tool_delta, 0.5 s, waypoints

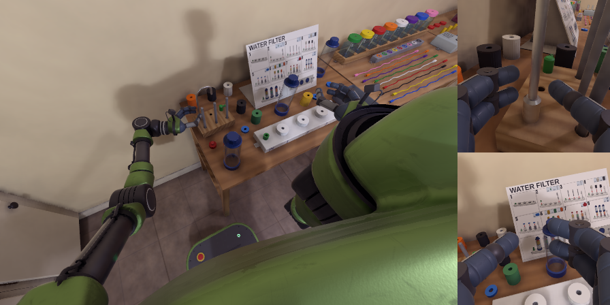R 303 370 435, -29 15 95, 96 4 29, 28, tips 0 -23 146, 12 22 147, -12 22 147. L -152 608 563, 71 10 70, 70 1 -71, 28, tips 0 23 145, 12 -22 147, -12 -22 147. Base. Camera 695, 0 87 50, 100 0 0

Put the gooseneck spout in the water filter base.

R500500499501500500501t500500500i500501500m500501500 L500500508502499500495t500496500i500505500m500505500 B500500500
